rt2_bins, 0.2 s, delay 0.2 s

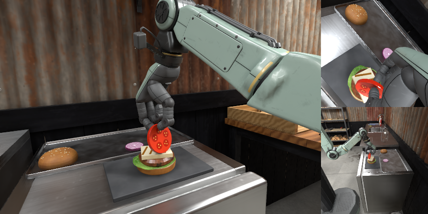R 507 80 109, -29 -5 -95, 94 14 -30, 2, tips 23 41 128, 24 71 131, 8 53 83, -13 49 77. Camera 140 284 240, 86 -49 -16, -50 -86 -4

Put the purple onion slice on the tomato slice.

0 129 129 127 128 128 128 233 128 126 129 127 130 128 128 128 128 128 128 128
